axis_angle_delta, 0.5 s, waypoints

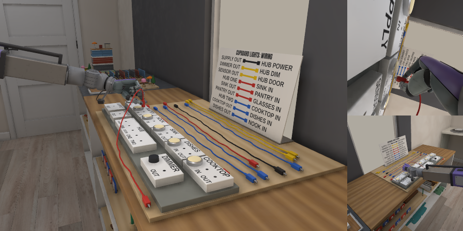R 836 -243 932, 20 -89 -42, 98 17 10, 0, tips 15 40 121, 17 61 122, 7 32 70, -8 28 64, -17 31 57. Base. Camera 363 -1223 1212, 51 80 -30, 84 -54 -1

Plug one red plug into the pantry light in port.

position: 0.0 -0.3 -1.1; gripper: 0.0; thumb: 0.3 2.3 -1.1; index: 0.3 -2.4 -0.8; middle: 0.0 0.0 0.0; ring: 0.0 0.0 -0.1; little: 0.0 0.0 0.1
base: 0.0 0.0 0.0
